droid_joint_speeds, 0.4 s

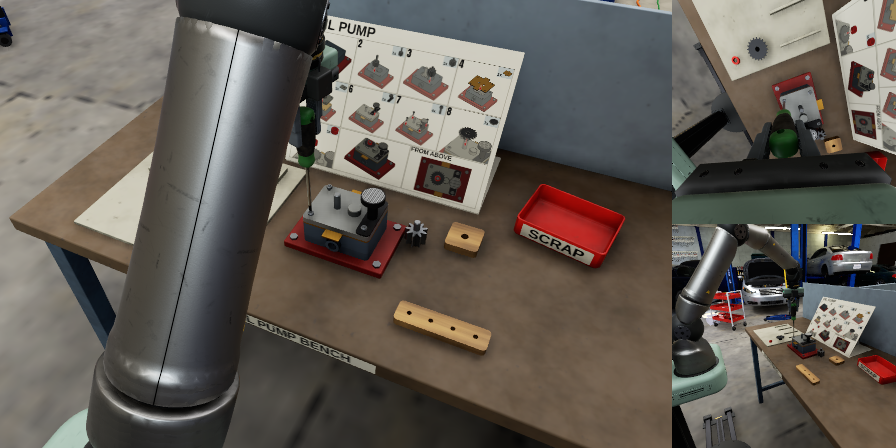R joints 9 30 32 91 -17 65 131, 564 131 247, 0 0 -100, 97 -25 0, 33. Torso joints 588. Camera -47 -217 741, 64 31 -70, 43 -90 -1

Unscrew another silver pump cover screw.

[-0.09, 0.00, -0.13, 0.02, 0.06, -0.05, 0.52, 1.00, 0.000]
